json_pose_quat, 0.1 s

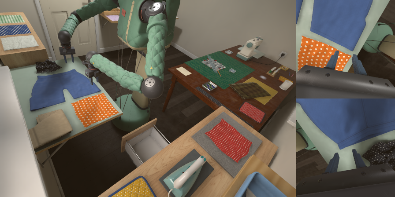R 577 -198 909, 2 2 -100, 98 -18 2, 42. L 509 150 910, 2 -2 -100, -98 -19 -1, 42. Base. Camera 837 1038 1663, -53 -50 -69, -78 61 16
{"right": {"position": [0.577, -0.198, 0.909], "rotation": [0.001, -0.768, -0.641, -0.013], "gripper": 0.042}, "left": {"position": [0.509, 0.150, 0.910], "rotation": [0.001, 0.773, -0.635, 0.013], "gripper": 0.042}, "base": [0.000, 0.000, 0.000]}

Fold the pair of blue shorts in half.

{"right": {"position": [0.572, -0.192, 0.890], "rotation": [0.000, -0.722, -0.691, -0.004]}, "left": {"position": [0.500, 0.143, 0.890], "rotation": [0.000, 0.730, -0.684, 0.003]}}
